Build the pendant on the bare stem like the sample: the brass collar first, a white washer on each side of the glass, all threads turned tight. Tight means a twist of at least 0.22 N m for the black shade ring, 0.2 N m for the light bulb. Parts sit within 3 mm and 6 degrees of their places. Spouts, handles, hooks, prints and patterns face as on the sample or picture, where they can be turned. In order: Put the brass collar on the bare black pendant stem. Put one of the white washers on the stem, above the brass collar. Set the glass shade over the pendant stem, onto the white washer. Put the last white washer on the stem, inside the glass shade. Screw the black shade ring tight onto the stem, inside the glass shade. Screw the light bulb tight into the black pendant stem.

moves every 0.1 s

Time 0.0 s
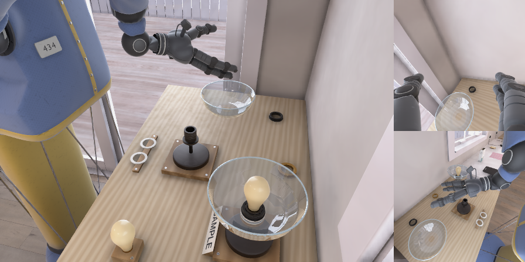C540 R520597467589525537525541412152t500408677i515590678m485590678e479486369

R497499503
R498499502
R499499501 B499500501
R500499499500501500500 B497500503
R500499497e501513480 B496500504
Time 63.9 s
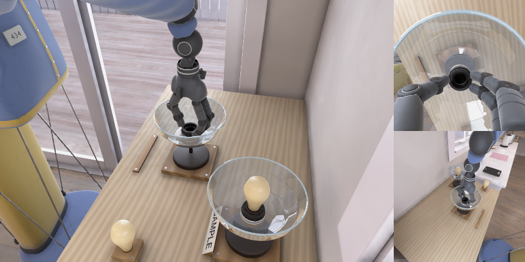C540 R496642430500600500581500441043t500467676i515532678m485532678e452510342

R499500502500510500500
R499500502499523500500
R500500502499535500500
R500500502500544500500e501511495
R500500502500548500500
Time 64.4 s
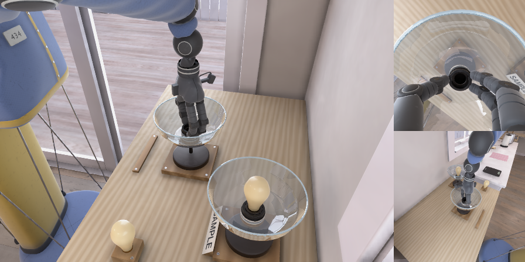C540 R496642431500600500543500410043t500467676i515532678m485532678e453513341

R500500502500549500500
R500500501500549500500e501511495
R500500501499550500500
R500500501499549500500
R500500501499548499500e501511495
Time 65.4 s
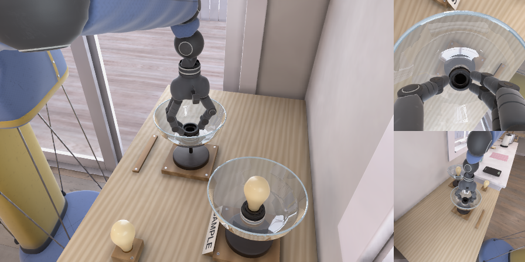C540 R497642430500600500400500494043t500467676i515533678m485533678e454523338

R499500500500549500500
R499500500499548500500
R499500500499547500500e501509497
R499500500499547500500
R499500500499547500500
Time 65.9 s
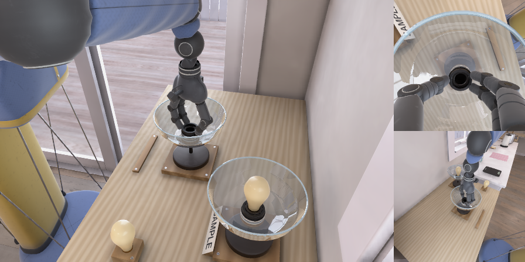C540 R497642430500600500433500575043t500467676i515533678m485533678e455527336

R499500501500546500500e500510497
R498500501500546500500
R498499501499545500500e499497499
R498500501499545500500e499489503
R498500501499546500500
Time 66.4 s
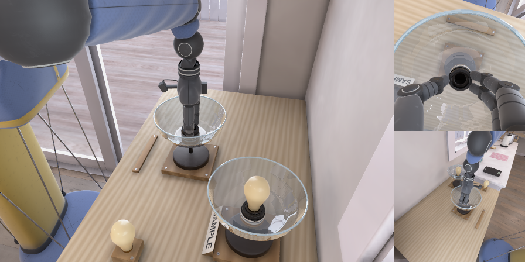C540 R496643430500600500513500599042t500467676i515532678m485532678e454527336

R498499501500546500500e499506497
R498500501500547500500
R498500502500547500500e500508497
R498499502500546500500
R498500502499545500500e501506499
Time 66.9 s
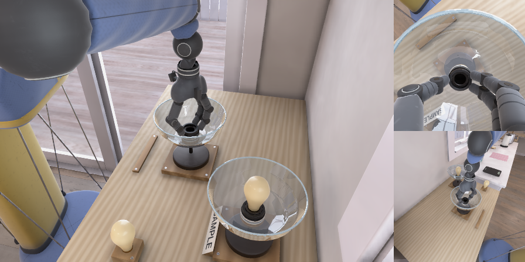C540 R496643430500600500585500552042t500467676i515532678m485532678e454530335

R499500502499538500500e500494502
R499499502500529500500e497480504
R499499501500516500500
hold
hold
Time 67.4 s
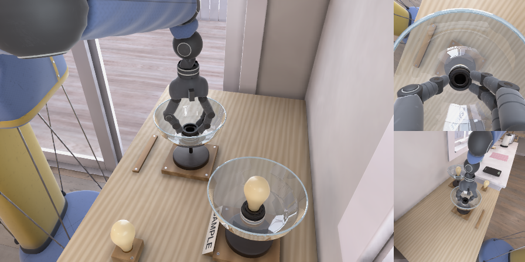C540 R496643430500600500598500519042t500467676i515532677m485532678e454525336

R499500501500499500500t500509498i500494499m500493498e499495501
R499500502500497500500t500503500i500498500m500498500e499490503
R499499502500495500500t500499500i500501500m500501500e498489503
R499499501500491500500t500498500i500502500m500502500e498490503
R499500501500481500500t500497500i500503500m500503500
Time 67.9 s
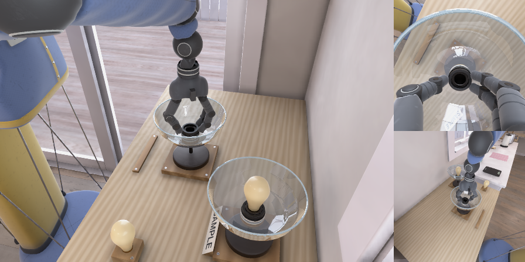C540 R496643430500600500595500531047t500464677i515534678m485534678e453519338

R499500501500471500500t500496500i500504500m500504500e499494501
R499499500500462500500t500495500i500505500m500505500
R500498500500456500500i500503500e498492501
R500499501500455500500t500498500i500502500
R500498501500456500500
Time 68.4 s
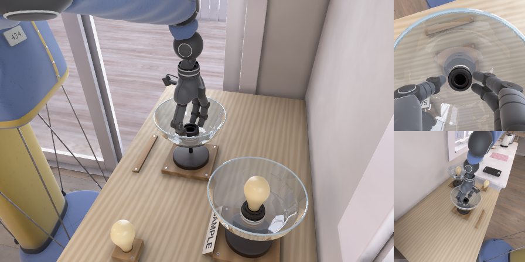C540 R496643430500600500547500588056t500460677i515538678m485539678e453515340

R500498501500455500500e500502498
R500499501500454500500
R500499501500453500500e500496502
R499499502500453500500
R499498502501452500500e498490504
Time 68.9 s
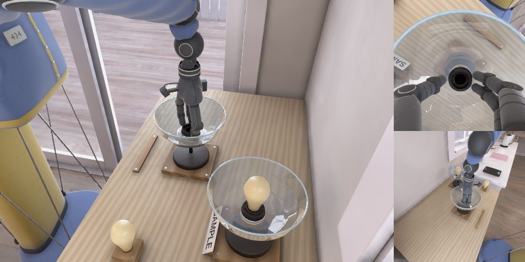C540 R496643430500600500462500593056t500460677i515539678m485539678e453513342

R499499502501452500500
R499499501500453500500
R500499501500452500500e499492504
R500498502500452500500
R499498502500452500500e499491505
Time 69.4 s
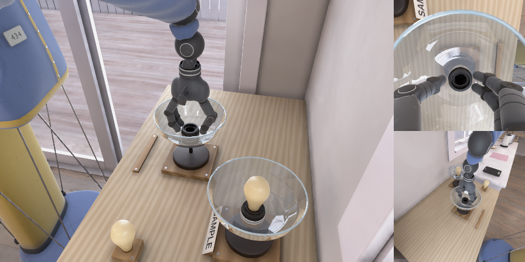C540 R497643430500600500404500527056t500460677i515539678m485539678e453507345

R498499502500454500500
R499499502501453500500e498491504
R499499502501452500500
R499498501500452500500
R498498502500452500500e499491506
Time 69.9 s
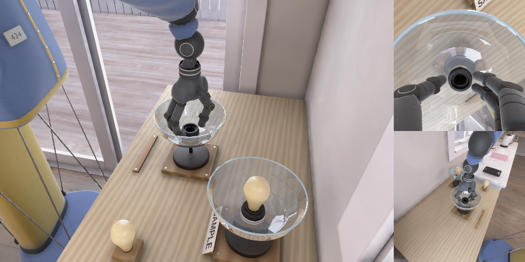C540 R497643431500600500419500441056t500460677i515539678m485539678e452502348

R498499501501453500500
R498499501501453500500e498490505
R498499501500453500500
R498498502500453500500
R498499501501452500500e497490506
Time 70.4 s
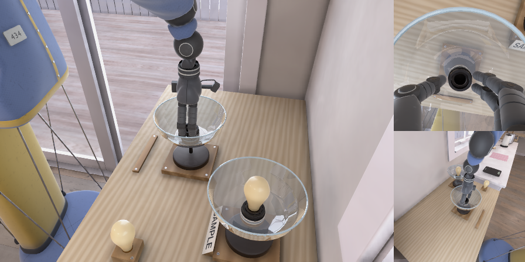C540 R496643431500600500487500401056t500460677i515539678m485539678e451496353

R499499500501452500500
R499498500500458500500e501504498
R499498502500466500500t500501500m500499500e504524482
R499499501501475500500t500505500i500495500m500495500e504529478
R499500500500484500500e503520485
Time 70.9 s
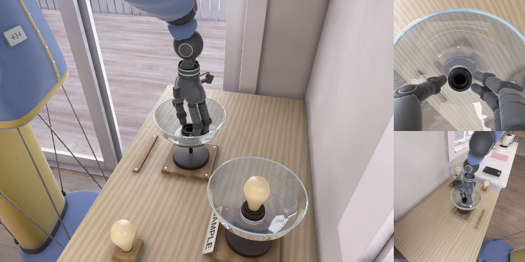C540 R496643430500600500558501418052t500462677i515537678m485537678e451500349

R499499501500492500500t500505500m500495500e503513492
R499498503500496500500t500505500i500496500m500495500e502512493
R499499502500500500500t500505500i500496500m500495500e502511494
R499499501500504499500t500500499i500496500m500499500e501507496
R499499501500512499500t500503499i500498500m500497499
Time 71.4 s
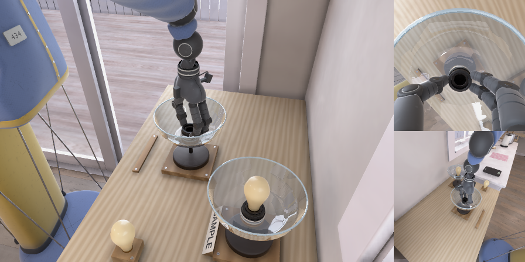C540 R496643430500600500559500419045t500465677i515532678m485533678e452504346

R499499501499522500500t500508498i500496499m500494498
R499499501499532501500t500513497i500493498m500490498
R499499502500541500500t500513497i500492498m500491498
R500499501500546499500i500491498m500490498e501511493
R500499501500547500500
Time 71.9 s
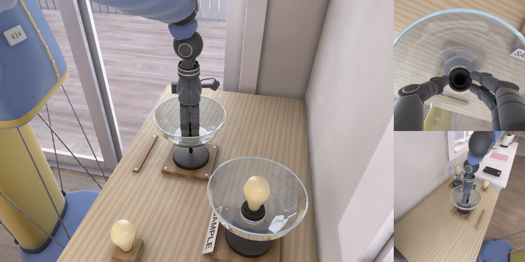C540 R496643431500600500491500400042t500467676i515532678m485532678e453509344

R499499501499547500500
R499499501499547500500e501511494
R500499501500547500500
R499499501500547500500e501511495
R499499501499547500500
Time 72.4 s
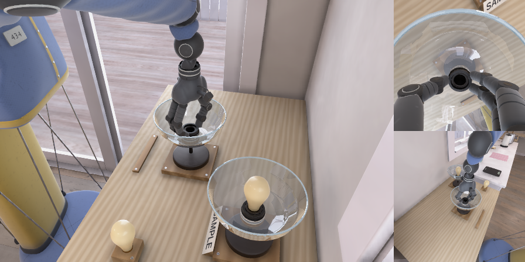C540 R497643430500600500416500445042t500467676i515532678m485532678e453514341

R499499501499546500500
R499499501499544500500e500502498
R499499501499544500500e500499500
R499499501499545500500
R499499501500547500500e500510494
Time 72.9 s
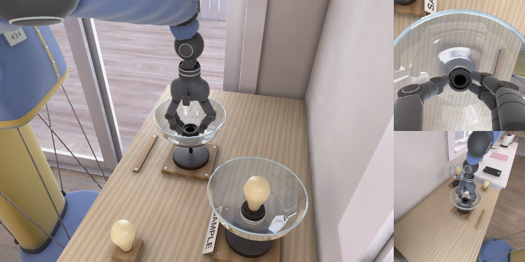C540 R497643430500600500402500519042t500467676i515532678m485532678e454517340

R499499501500547500500
R499499501499547500500
R499499501499547500500e501510496
R499499501500548500500
R499499501500548500500e500510495
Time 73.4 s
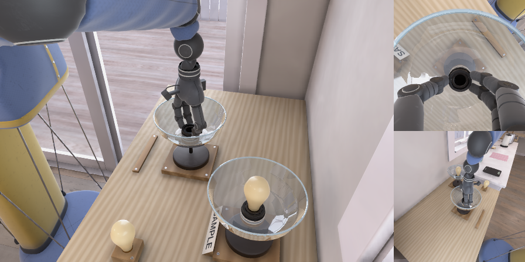C540 R496644430500600500462500593042t500467676i515532678m485532678e454522338

R499499501499548500500
R499499502499547500500
R499499502500548500500e500510496
R499499501500548500500
R499499501499547500500
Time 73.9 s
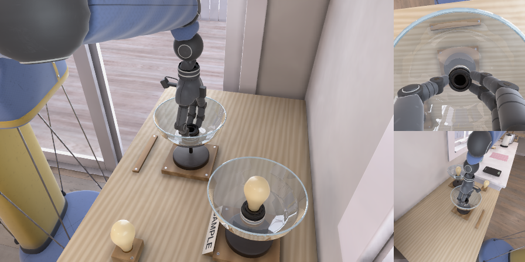C540 R496644430500600500549500587042t500467677i515532678m485532678e454526336

R499499502499547500500e501509497
R499499502499547500500
R499499502500546500500e499505497
R499499502500539499500e498491501
R499499501499529500500e498480505
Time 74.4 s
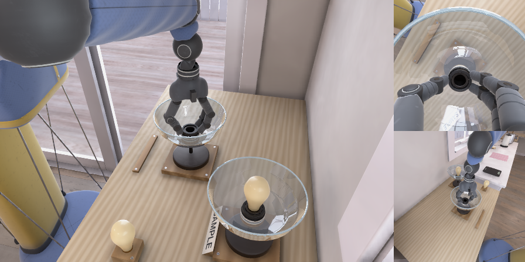C540 R496644430500600500597500525042t500467677i515531678m485532678e454527336

R499499501500516500500
R499498501500505500500e498495500
hold
hold
R499499501500499500500t500509498i500494499m500494499
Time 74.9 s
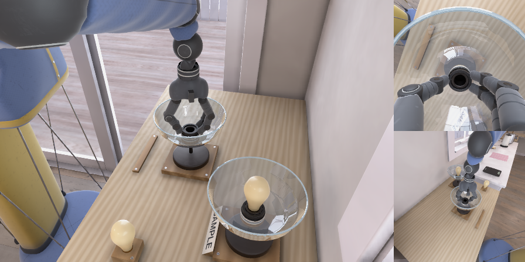C540 R496644430500600500599500516042t500467677i515531678m485532678e454523337

R499499501500498500500t500503499i500498499m500498499
R499498501500495500500t500499500i500501500m500501500
R499499501500491500500t500498500i500502500m500502500
R499499501500482500500t500497500i500503500m500503500
R499499501500471500500t500496500i500504500m500504500e499496501
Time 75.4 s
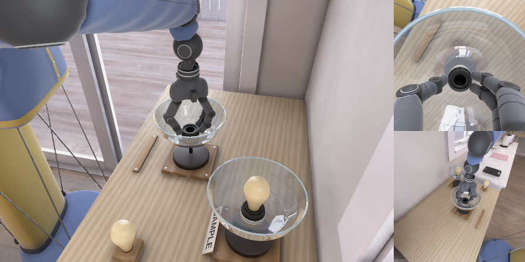C540 R496644430500600500593500538048t500464677i515534678m485534678e454522337

R499499501500461500500t500494500i500505500m500506500
R500498501500455500500t500496500m500505500e499493502
R500498500500452500500m500503500
R499498500500452500500m500501500e499492503
R499499501500453500500
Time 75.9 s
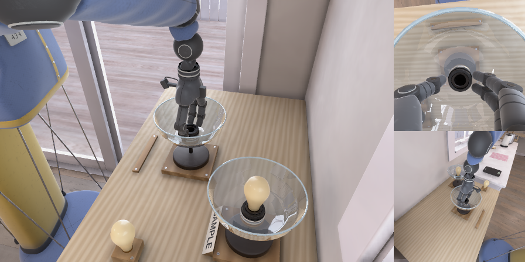C540 R496644430500600500531500595057t500460677i515538678m485539678e454518339

R500499501500453500500e499492503
R500499502501452500500
R500498502500452500500e499492503
R499498501500452500500
R499498501500452500500e499491504
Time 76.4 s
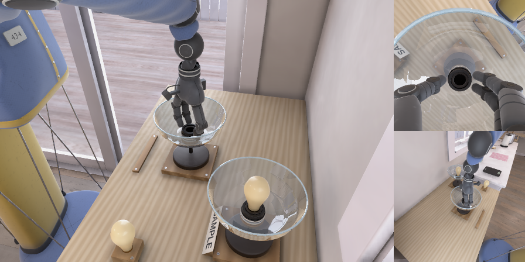C540 R496644430500600500444500583057t500459677i515538678m485539678e453513342

R499499501500453500500
R500499502501452500500e499491504
R500499502501452500500
R499498502500452500500
R498499501500452500500e499491506
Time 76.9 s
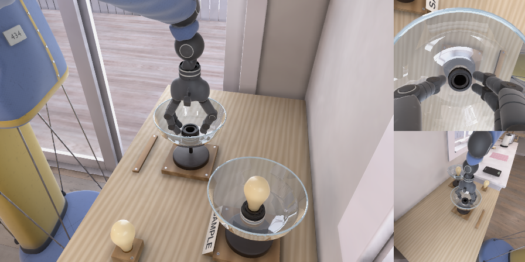C540 R497644430499600500400500507057t500459677i515538678m485539678e453507345

R499499501500453500500
R499498502501452499500e498491505
R499499502501453500500
R499498502501452500500
R499498501500453500500e498490506
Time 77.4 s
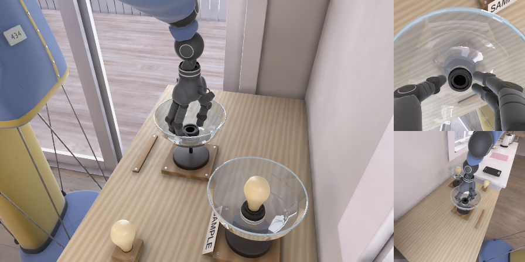C540 R497644430500600500427500432057t500459677i515538678m485539678e452502349

R498498501500452500500
R498499501500452500500e498490507
R498499502501452500500
R498499501501452500500e498491506
R499498501501453500500
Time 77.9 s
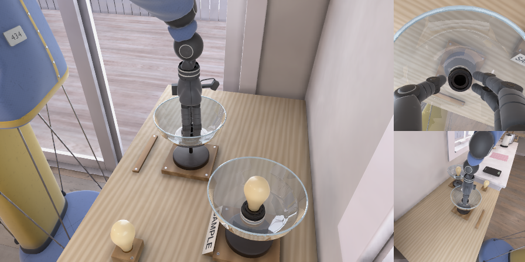C540 R496644430500600500518500402057t500459677i515539678m485539678e451495353

R499498501500459500500e501505494
R498499501500467500500t500503500i500498500m500498500e505525481
R499500500500477500500t500505500i500495500m500495500e505528480
R499499500500486500500t500505500e503519488
R499498501500493500500t500505500i500495500m500495500e502513492
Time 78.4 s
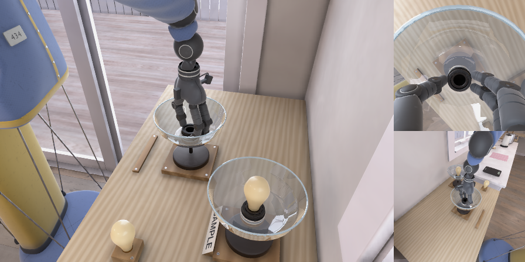C540 R496644430500600500561501421048t500464677i515534678m485535678e452502348

R498498502500497499500t500505500i500495500m500495500e502513494
R499499502500500499500t500501500i500495500m500495500e501509495
R499499501500505500500t500499500i500501500m500495500e501506497
R499499501500514500500t500504499i500497500m500498500
R499499501500524500500t500510498i500494499m500495499
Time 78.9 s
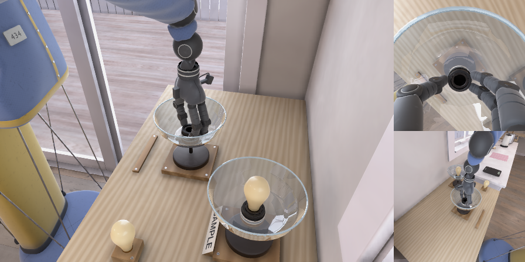C540 R496644430500600500551500414045t500465677i515533678m485532678e452506345

R499499502499534500500t500514496i500491498m500492498
R500499502499543500500e503512496
R500499501500546500500t500513496i500490497m500490497
R500499501500548500500t500513497e501511493
R500499501500548500500
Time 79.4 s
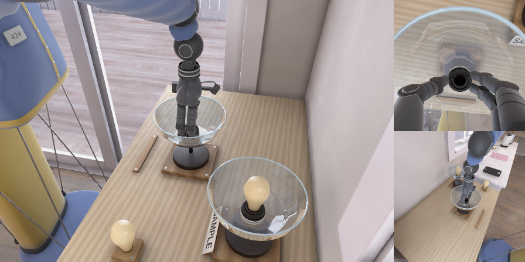C540 R496644431500600500470500404042t500467676i515532678m485532678e453511343

R500499501499547500500m500491498
R500499501499547500500e501511494
R499499500500548500500
R499499500500547499500e500510494
R499499500499545500500e501503499
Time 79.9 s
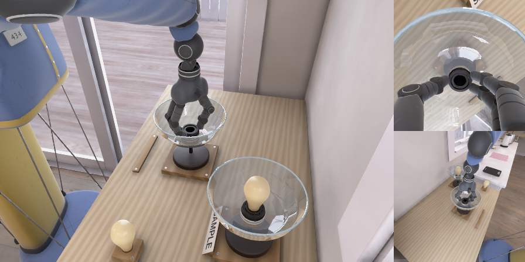C540 R497644430500600500411501455042t500467677i515532678m485532678e453516340

R499499501499544500500e501500501
R499499501499545500500
R499499501500546500500e500509495
R499499500500547500500
R499499501499547500500
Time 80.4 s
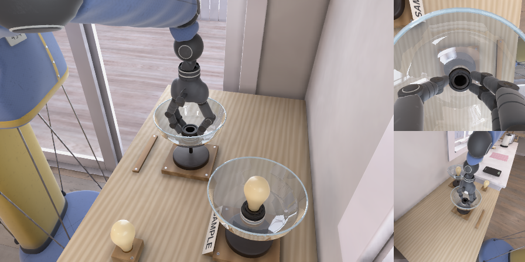C540 R497644430500600500408500539042t500467677i515532678m485532678e454518339

R499499501499547500500e501510495
R499499501500547500500
R498499501500548500500e500510495
R499498501499548500500
R499499501499547500500
